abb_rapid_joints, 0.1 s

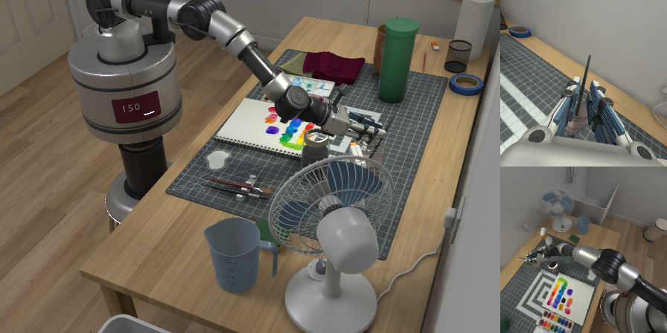R joints -35 78 50 97 35 61, 611 582 154, 24 86 -45, 96 -26 0, 21. Torso joints 62. Camera 1621 -114 1032, -73 24 -64, 34 94 -4
MoveAbsJ [-34.8,78.1,50.1,96.7,35.1,61.0], vmax, fine, tool0;
g_MoveTo 20.6;
Set_torso [61.9];

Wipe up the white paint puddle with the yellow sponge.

MoveAbsJ [-34.8,78.0,50.1,96.6,35.1,61.1], vmax, fine, tool0;
g_MoveTo 21.4;
